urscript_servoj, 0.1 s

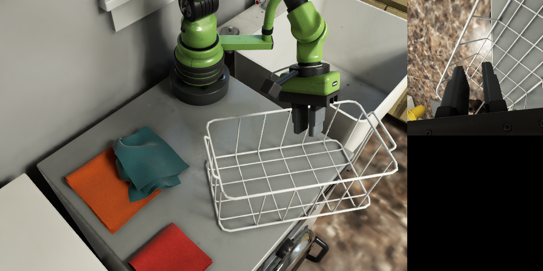R joints -35 31 95 -39 33 93, 365 205 236, 53 8 -85, -56 -72 -41, 20. Camera 787 1 752, -62 1 -79, 2 100 0
servoj([-0.6157, 0.5403, 1.6559, -0.6806, 0.5728, 1.6286])
rq_move(202)

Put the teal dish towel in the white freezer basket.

servoj([-0.6176, 0.5137, 1.6718, -0.5750, 0.6369, 1.1650])
rq_move(194)
